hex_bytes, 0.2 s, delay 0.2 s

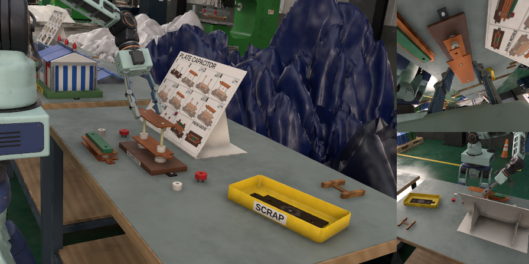R -121 320 1249, 37 81 -47, 86 -11 49, 55. Base. Camera 457, 3 29 96, 100 -9 0

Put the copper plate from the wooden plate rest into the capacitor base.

89F7DE8E8800800800AB2800800800
